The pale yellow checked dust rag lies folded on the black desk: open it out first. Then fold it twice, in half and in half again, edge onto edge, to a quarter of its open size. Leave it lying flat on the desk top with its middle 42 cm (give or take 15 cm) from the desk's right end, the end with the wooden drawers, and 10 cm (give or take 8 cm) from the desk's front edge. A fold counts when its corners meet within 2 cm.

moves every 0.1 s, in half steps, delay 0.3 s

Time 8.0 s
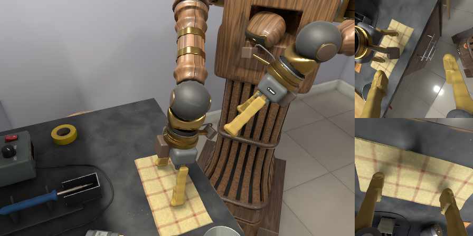C538 R496624349482598494533500406100e511535423 L533594367448585503541522589100e636534380

R501500508
hold
R501500508
hold
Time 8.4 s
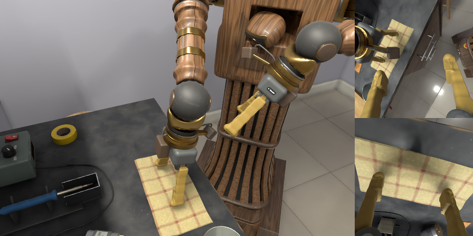C538 R496624349482598494533500406100e511535423 L533594367448585503541522589100e637534380

hold
R504498508
hold
R507498508
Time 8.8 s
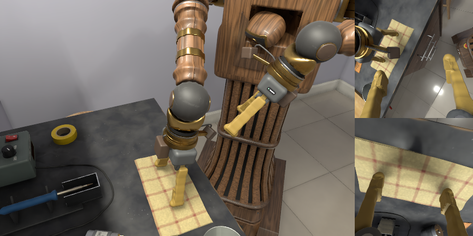C538 R496625349482598494533500406100e511536423 L533594367448585503541522589100e637534380

hold
R504498508
hold
hold
